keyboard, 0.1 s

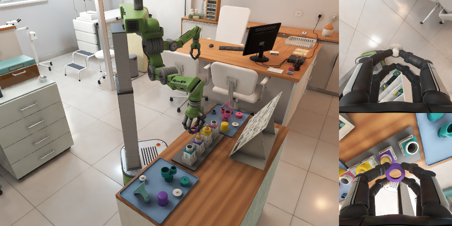R 119 774 1030, 0 100 -1, -87 -1 -49, 21, tips 20 -18 145, 18 19 146, -18 19 145, -18 -20 145. L 236 831 2244, 0 100 0, 100 0 -3, 10, tips 18 13 146, 18 -13 146, -18 -4 146, -18 7 146. Base. Camera 952, 0 55 84, 100 1 0

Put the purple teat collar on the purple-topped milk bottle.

R> d5 f4 w3 q1 x15 thumb 0 -3 2 index 1 3 3 middle 1 3 3 ring 1 -3 3 L> x10
